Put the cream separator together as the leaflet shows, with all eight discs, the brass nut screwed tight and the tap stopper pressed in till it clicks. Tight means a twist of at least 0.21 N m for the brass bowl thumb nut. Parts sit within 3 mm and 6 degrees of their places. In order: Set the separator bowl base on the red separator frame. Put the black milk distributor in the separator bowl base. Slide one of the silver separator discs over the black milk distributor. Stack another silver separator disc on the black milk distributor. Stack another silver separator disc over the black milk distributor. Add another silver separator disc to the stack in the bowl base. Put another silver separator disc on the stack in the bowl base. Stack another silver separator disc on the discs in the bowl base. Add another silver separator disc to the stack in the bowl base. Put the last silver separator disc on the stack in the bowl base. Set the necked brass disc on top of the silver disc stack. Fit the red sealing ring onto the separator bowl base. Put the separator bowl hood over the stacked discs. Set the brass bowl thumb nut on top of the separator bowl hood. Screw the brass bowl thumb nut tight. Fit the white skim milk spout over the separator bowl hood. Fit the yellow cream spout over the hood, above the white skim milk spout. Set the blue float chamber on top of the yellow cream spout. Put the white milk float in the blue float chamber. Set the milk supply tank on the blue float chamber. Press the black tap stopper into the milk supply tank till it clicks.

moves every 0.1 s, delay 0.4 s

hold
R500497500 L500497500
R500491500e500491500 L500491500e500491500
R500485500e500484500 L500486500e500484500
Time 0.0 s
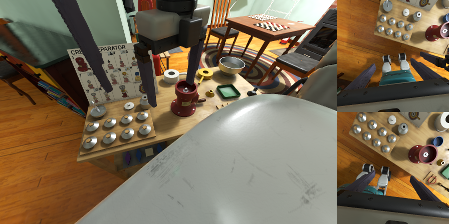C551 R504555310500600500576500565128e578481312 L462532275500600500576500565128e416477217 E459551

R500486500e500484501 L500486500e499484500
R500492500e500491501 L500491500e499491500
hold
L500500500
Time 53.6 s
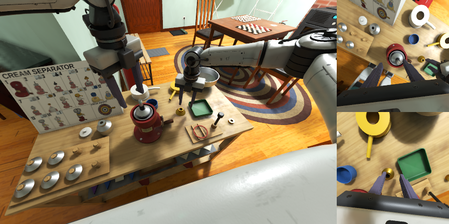C552 R525620356500600500595500468050e585532315 L466568317500600501556499583073e405501268 E485552

L461527470
L462530471
L464533473
L465534474
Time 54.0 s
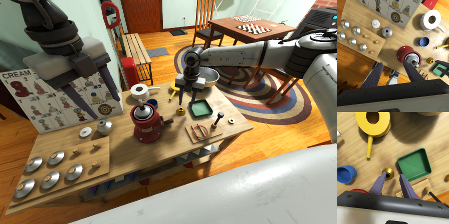C552 R525620356500600500595500468050e585532315 L450570305500600501556499583073e391503257 E485552

L466535475
L467537475e483521464
L469539476
L470540478
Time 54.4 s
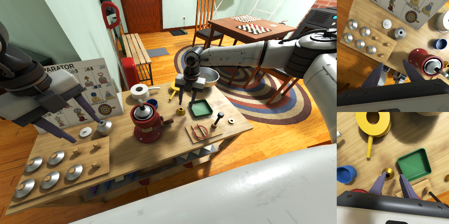C552 R525620356500600500595500468050e585532315 L433583293500600501556499583073e377512242 E485552

L471542479
L476544482
L481545485
L487540490
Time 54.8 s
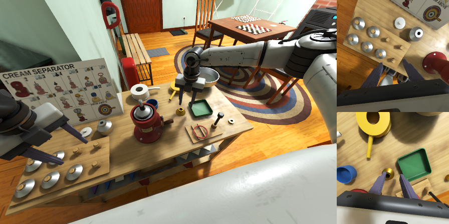C552 R525620356500600500595500468050e585532315 L416602281500600500556499583073e367526222 E485552

L494531496
L499519499
L500508500
hold
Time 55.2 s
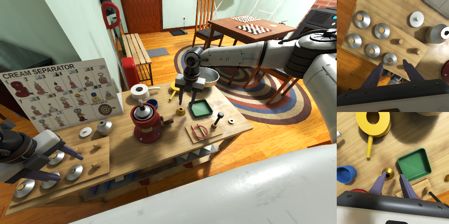C552 R525620356500600500595500468050e585532315 L406622273500600500556500583073e366534213 E485552

hold
L500499500500500500481
hold
hold
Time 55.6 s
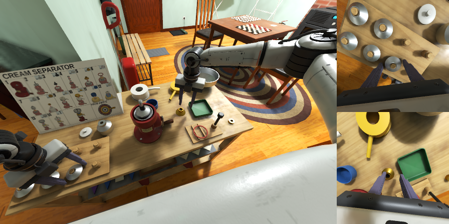C552 R525620356500600500595500468050e585532315 L405629272500600500556500583073e366535214 E485552

hold
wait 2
L500498500
L500489500
L501478501500500500496e501492497
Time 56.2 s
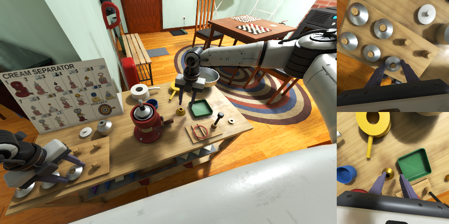C552 R525620356500600500595500468050e585532315 L405629272500600500556500583057e366535214 E485552

L506467505
L512460509
L520460514
L526462519
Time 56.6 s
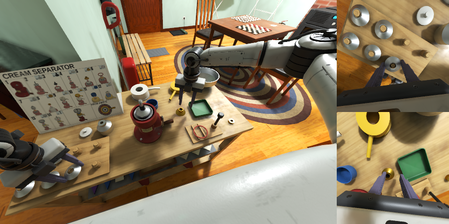C552 R525620356500600500595500468050e585532315 L406625273500600500556500583057e366534213 E485552

L529465522
L531467524e512476538
L533470524e516475539
L534471525e518478538
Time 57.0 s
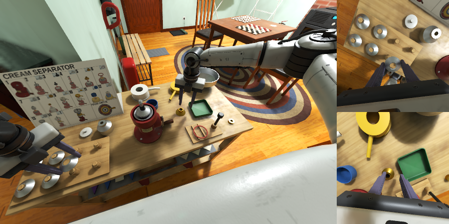C552 R525620356500600500595500468050e585532315 L414606279500600500556500583057e367527221 E485552

L535473526e521480537
L535475527e524482536
L536476527e526483534
L536477527e529484532
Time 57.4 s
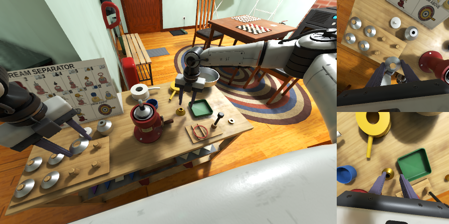C552 R525620356500600500595500468050e585532315 L426594288499600500556501583057e372519234 E485552

L537478527e531486530
L537480528e533488529
L538482528e536489528
L538484529
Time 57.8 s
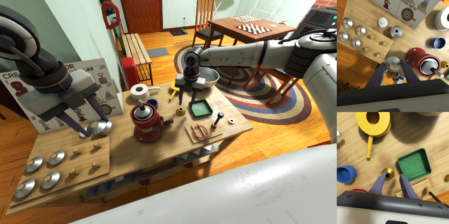C552 R525620356500600500595500468050e585532315 L442582300500600499556501583057e383510251 E485552

L538489529
L536495527
L527504520
L517511513
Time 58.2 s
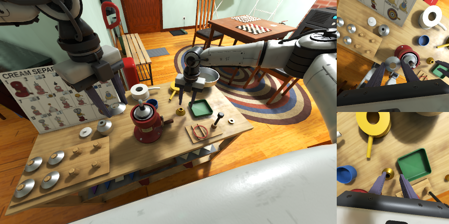C552 R525620356500600500595500468050e585532315 L459573312500600499556501583057e398504265 E485552

L507509506
L502504502
hold
L499500500
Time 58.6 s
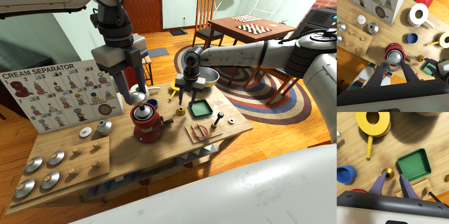C552 R525620356500600500595500468050e585532315 L473573322500600499556501583057e414504275 E485552

hold
hold
L499507500
L499514500
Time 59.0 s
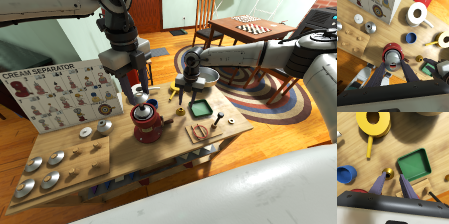C552 R525620356500600500595500468050e585532315 L474574323500600500556500583057e416506276 E485552

L499521500
L499525500
L500527500e499509503
L500526500
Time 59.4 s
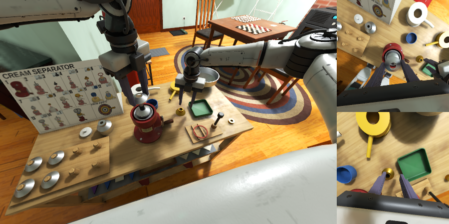C552 R525620356500600500595500468050e585532315 L474576323500600500556500583057e416506276 E485552

L500521500
L500514500
L500506500
L500502500
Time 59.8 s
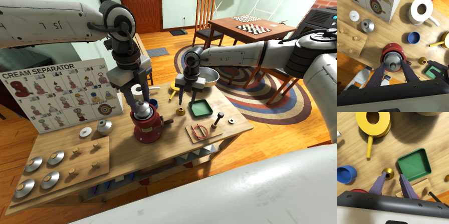C552 R525620356500600500595500468050e585532315 L474589323500600500556500583057e415511278 E485552

hold
hold
L500501500500500500516
hold
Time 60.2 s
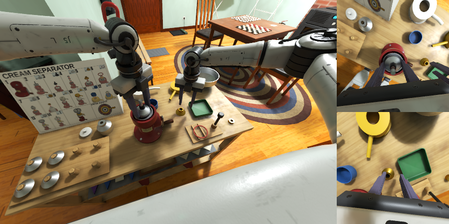C552 R525620356500600500595500468050e585532315 L474592323500600500556500583057e415513279 E485552

hold
hold
L500493500
L500481500
L498468499
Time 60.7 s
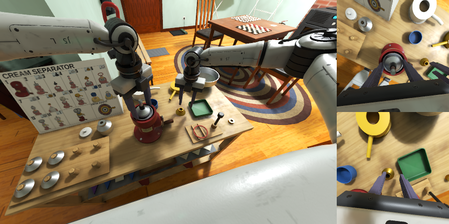C552 R525620356500600500595500468050e585532315 L474593323500600500556500583073e414513278 E485552

L494458497
L486456495
L475459491
L466469486e475484478
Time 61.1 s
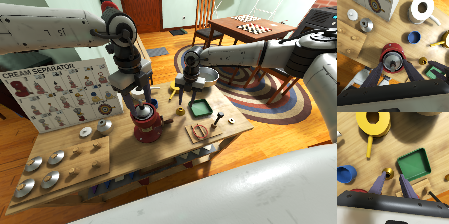C552 R525620356500600500595500468050e585532315 L473585323500600500556500583073e414510277 E485552

L458482483
L454495482
L453505482
L453512482
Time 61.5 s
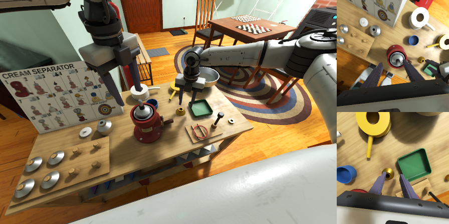C552 R525620356500600500595500468050e585532315 L463567319500600501556499583073e406502269 E485552

L454516482
L456520482e472513471
L457523483e475513471
L458524484
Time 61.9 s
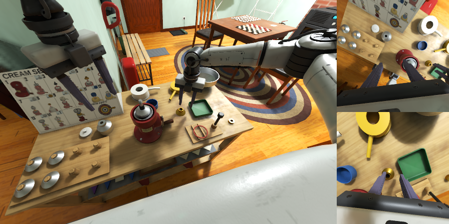C552 R525620356500600500595500468050e585532315 L445568312501600501556499583073e394504260 E485552

L458526484
L459528484
L460529485
L461530485
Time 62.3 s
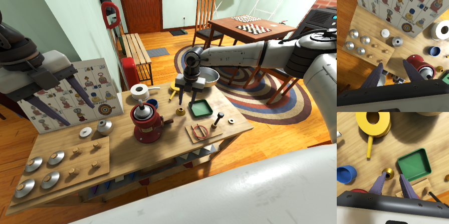C552 R525620356500600500595500468050e585532315 L425577305500600501556499583073e380510247 E485552

L462531485
L464533486
L465534486e494513477
L465536487e496511481
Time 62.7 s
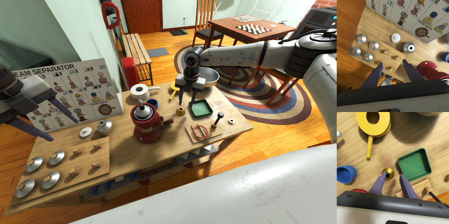C552 R525620356500600500595500468050e585532315 L405591297500600500556499583073e370522230 E485552

L467537488
L472540489
L478541491
L486536495
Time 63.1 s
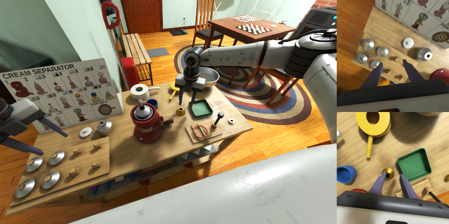C552 R525620356500600500595500468050e585532315 L389607291500600500556500583073e367528220 E485552

L494527498
L499517500
L500507500
L500501500
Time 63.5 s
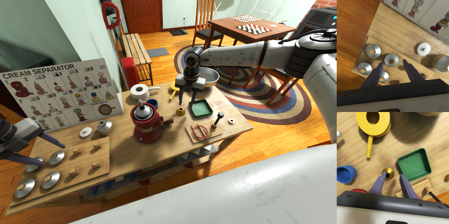C552 R525620356500600500595500468050e585532315 L380622287500600500556500583073e366533216 E485552

hold
hold
L500500500500500500481
hold
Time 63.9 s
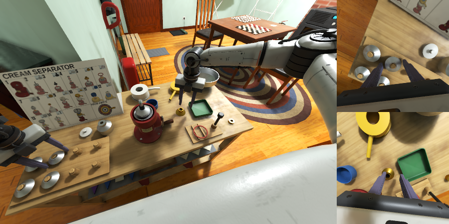C552 R525620356500600500595500468050e585532315 L379629287500600500556500583073e366535218 E485552

hold
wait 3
L500493500
L500483500500500500496
L504471502
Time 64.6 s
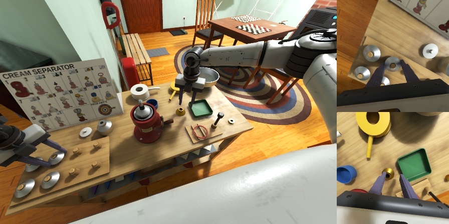C552 R525620356500600500595500468050e585532315 L379629287500600500556500583057e366535217 E485552

L510461504
L518458507e501488504
L527460510e503484515
L534464513
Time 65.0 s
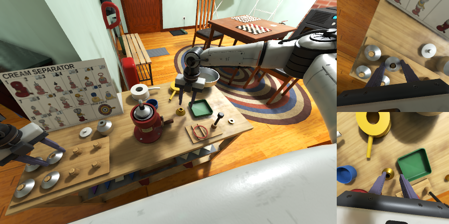C552 R525620356500600500595500468050e585532315 L379625287500600500556500583057e366534216 E485552

L537468514
L540472515
L542474517
L543476517
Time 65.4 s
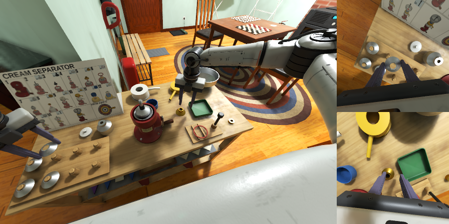C552 R525620356500600500595500468050e585532315 L388605291500600500556500583057e367527220 E485552

L543478517e515482533
L544479517e518481534
L545480518e520483533
L545482518e523485533
